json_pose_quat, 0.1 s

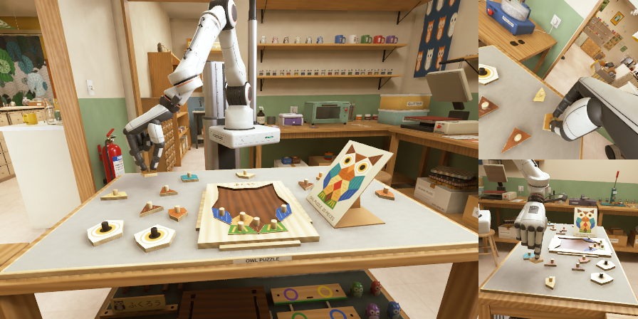R 370 -504 913, -1 -2 -100, -37 -93 2, 1, tips 21 48 177, 23 78 179, 9 64 91, -15 60 82, -31 58 74. Base. Camera 1107 -564 1119, -85 45 -27, 48 88 -1
{"arm": {"position": [0.370, -0.504, 0.913], "rotation": [0.010, 0.982, -0.188, -0.005], "gripper": 0.001, "thumb": [0.021, 0.048, 0.177], "index": [0.023, 0.078, 0.179], "middle": [0.009, 0.064, 0.091], "ring": [-0.015, 0.060, 0.082], "little": [-0.031, 0.058, 0.074]}, "base": [0.000, 0.000, 0.000]}

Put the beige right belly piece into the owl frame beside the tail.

{"arm": {"position": [0.421, -0.475, 0.912], "rotation": [0.003, 0.981, -0.193, -0.005], "gripper": 0.000, "thumb": [0.021, 0.057, 0.175], "index": [0.024, 0.070, 0.176], "middle": [0.009, 0.063, 0.092], "ring": [-0.014, 0.059, 0.082], "little": [-0.030, 0.058, 0.075]}}
